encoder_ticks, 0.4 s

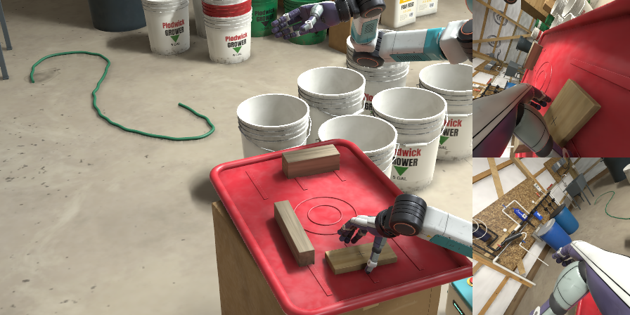R joints 69 52 -21 131 30 -95 138, 600 -267 1075, 87 45 -19, 41 -89 -20, 93, tips 15 -10 122, 21 103 119, 4 105 123, -13 105 119, -28 101 98. L joints 32 32 -20 106 65 -75 -69, 551 138 631, 38 -4 -93, 0 100 -4, 93, tips 16 7 122, 21 -100 120, 4 -102 123, -12 -102 120, -28 -100 100. Torso joints 198. Camera 1093 1359 1716, -17 -84 -52, -97 23 -5
2837,2641,1815,3536,2387,965,3621,93,15,-10,122,21,103,119,4,105,123,-13,105,119,-28,101,98,2417,2415,1820,3249,2789,1198,1261,93,16,7,122,21,-100,120,4,-102,123,-12,-102,120,-28,-100,100,198

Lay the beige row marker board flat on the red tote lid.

2837,2641,1814,3536,2387,965,3621,93,15,-10,122,21,103,119,4,105,123,-13,105,119,-28,101,98,2410,2414,1818,3239,2788,1208,1249,92,17,6,123,21,-101,120,4,-102,123,-13,-102,120,-28,-100,99,198
